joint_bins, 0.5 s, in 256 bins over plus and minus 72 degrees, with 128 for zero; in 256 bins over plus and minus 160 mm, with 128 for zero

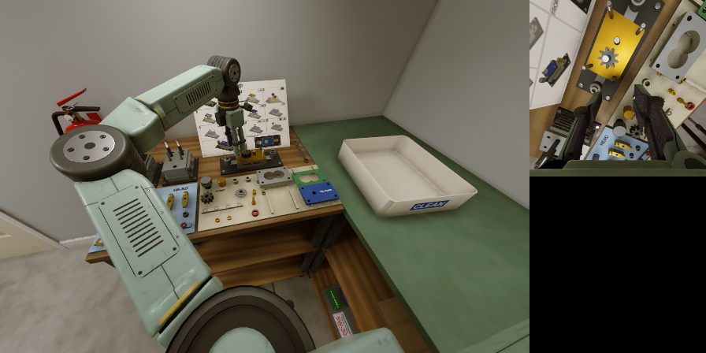R joints -35 110 86 80 71 97 20, 794 -69 132, 1 0 -100, -91 -40 -1, 51. Torso joints 598. Camera 234 -23 511, 68 -20 -70, -28 -96 0

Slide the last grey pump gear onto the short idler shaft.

95 127 120 162 125 124 124 109 128
